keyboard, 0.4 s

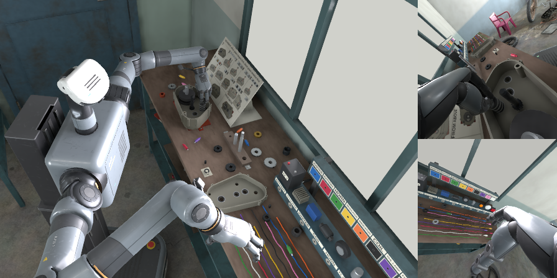R 103 853 400, 0 100 0, 100 0 -9, 96, tips 17 -13 122, 29 106 123, 6 107 125, -18 107 121. L 22 1200 1330, 4 100 -5, -40 6 92, 2, tips 16 -36 123, 24 -52 124, 6 -58 124, -14 -43 56. Base. Camera 1303, 4 75 66, 100 -5 0

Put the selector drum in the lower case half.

L> z5 thumb -2 16 4 index 0 -7 2 middle 0 -12 4
